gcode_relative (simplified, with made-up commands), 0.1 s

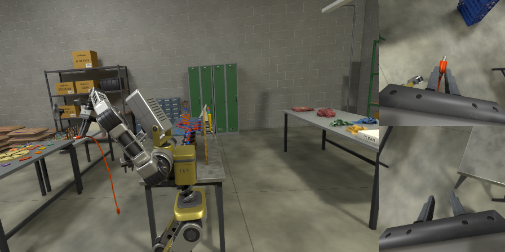R 363 -322 903, 25 -43 -86, -87 -50 0, 36. L 405 112 1278, 32 38 -87, 77 -64 0, 15. Base. Camera -163 1111 1500, 5 -98 -21, -100 -4 -7

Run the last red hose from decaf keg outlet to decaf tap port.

T2 G91 G1 X0.0 Y0.0 Z0.0 A0.0 B0.0 C0.0 S0.1
M100 (base) 0.5 0.0 0.0
